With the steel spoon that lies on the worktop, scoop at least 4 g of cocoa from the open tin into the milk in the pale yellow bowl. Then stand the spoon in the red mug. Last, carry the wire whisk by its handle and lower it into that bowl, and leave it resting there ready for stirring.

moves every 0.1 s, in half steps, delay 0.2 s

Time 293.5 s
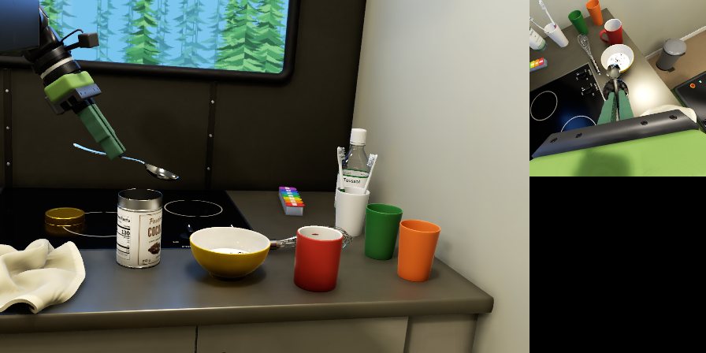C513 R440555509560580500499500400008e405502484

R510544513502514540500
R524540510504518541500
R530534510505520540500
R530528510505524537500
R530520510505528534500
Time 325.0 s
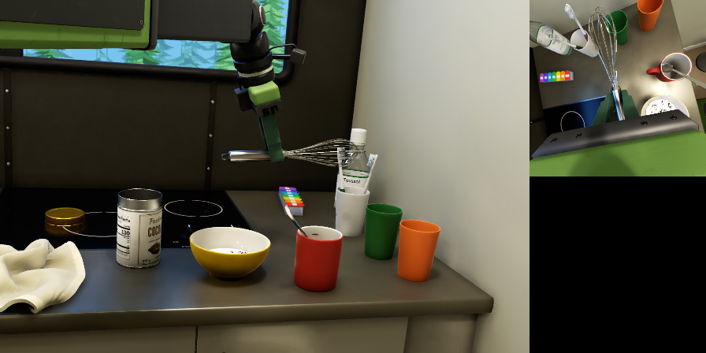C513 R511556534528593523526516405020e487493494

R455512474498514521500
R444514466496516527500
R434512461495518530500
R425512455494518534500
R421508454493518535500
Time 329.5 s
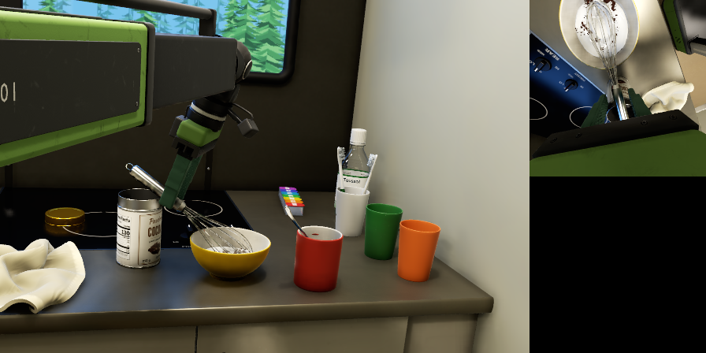C513 R466574508467594506482500402045e483511480

R524506496499500490500
R538512493497500483500
R557514489495500474500
R576516487495500466500
R591514484492498460503
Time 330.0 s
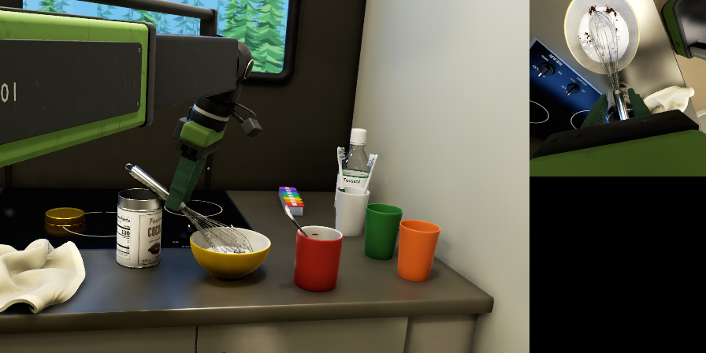C513 R470575507472596505482500402045e483511480

R598510483493498456500
R601504483492494455500
R601496485493492456500
R598490491495486458500
R592484499496480459500
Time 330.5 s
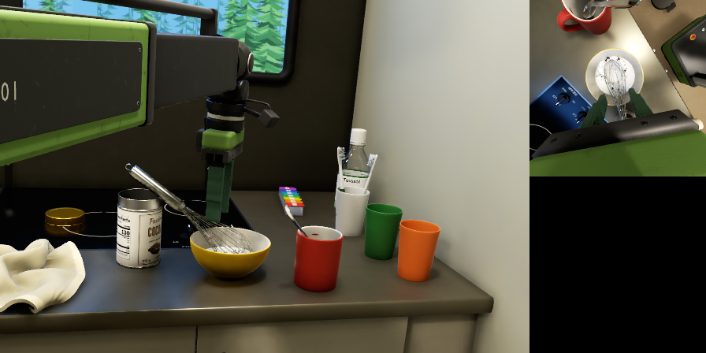C513 R489578504501600500484500401048e483511480

R583480508496474462503
R576476518499470465500
R568474526500468466500
R561472533503466469500
R555470542505464470500
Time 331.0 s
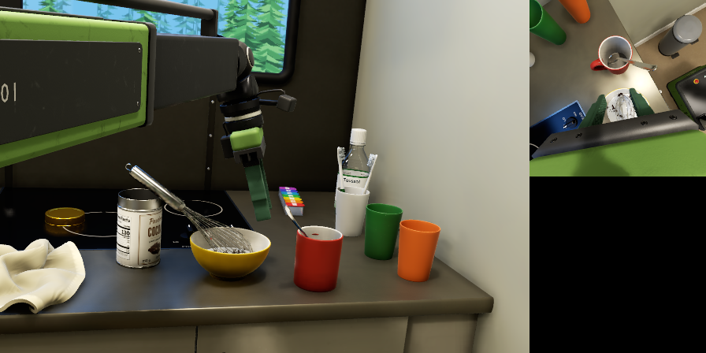C513 R509575504531595500500500400051e484511480

R549468547506464472500
R543466553506464472503
R539464557507464473500
R532462561510464473500
R526460564512466475500
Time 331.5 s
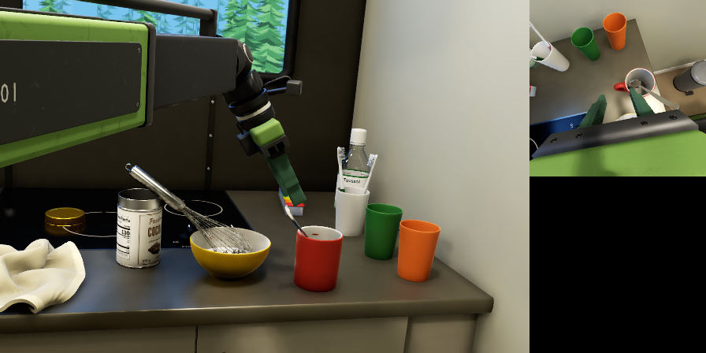C513 R522568514550585514527500404053e483511480

R521462561512468477500
R512466555510472482500
R508472543509478486500
R504478530507484490500
R501486518506490494500
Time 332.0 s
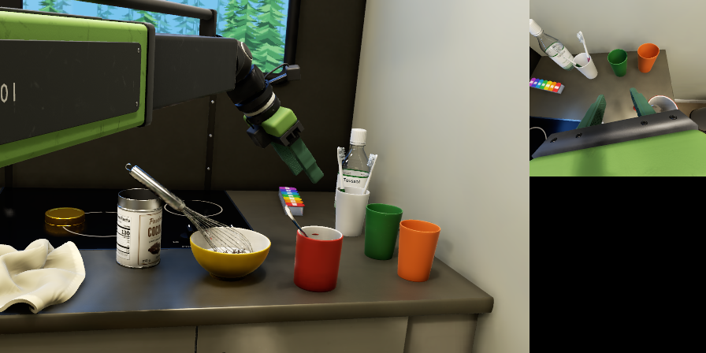C513 R527561527559574534551499414054e483511480

hold
hold
hold
hold
hold
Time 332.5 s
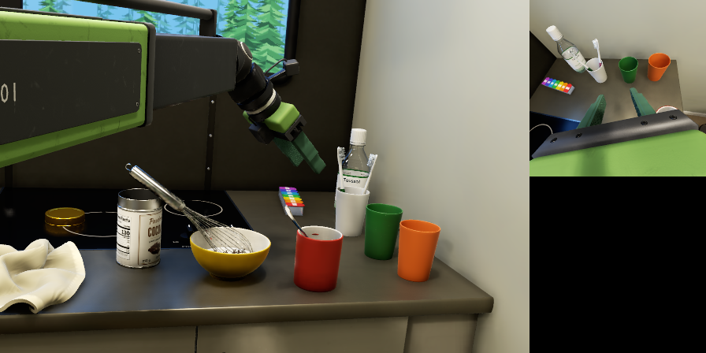C513 R528558532559570541557500418054e483511480

hold
hold
hold
hold
hold
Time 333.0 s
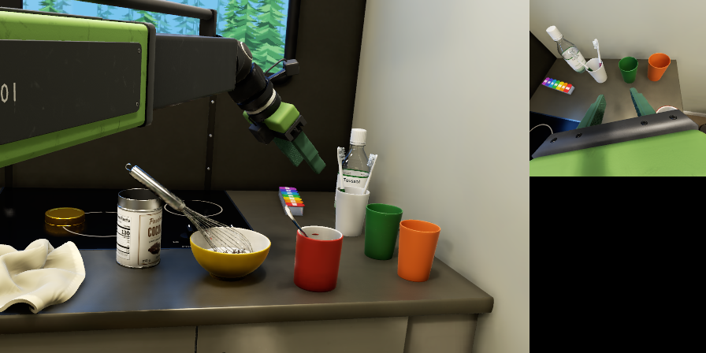C513 R528558531559569541557500418054e483511480

hold
hold
hold
hold
hold
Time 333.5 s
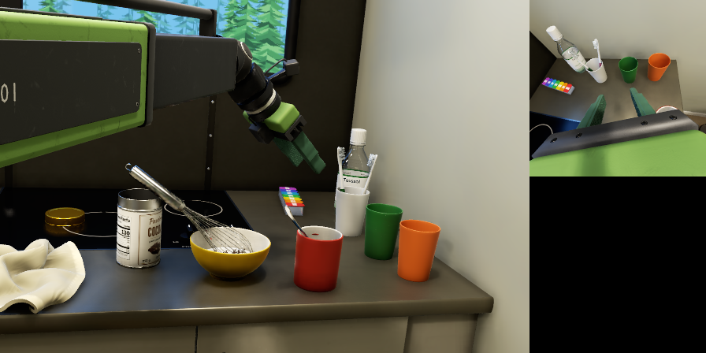C513 R528558531559570541557500418054e483511480

hold
hold
